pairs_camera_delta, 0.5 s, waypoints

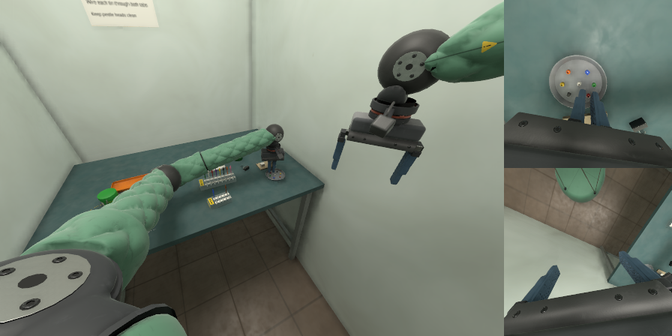R 253 5 401, 0 81 59, -89 -26 36, 110. L 102 10 938, 0 81 59, -100 3 -5, 11. Camera 1392, 0 -81 -59

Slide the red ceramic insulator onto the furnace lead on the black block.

R: position x=+0 y=+0 z=+0 rotation rx=+0.1 ry=+0.0 rz=+0.0 | L: position x=-3 y=+12 z=+8
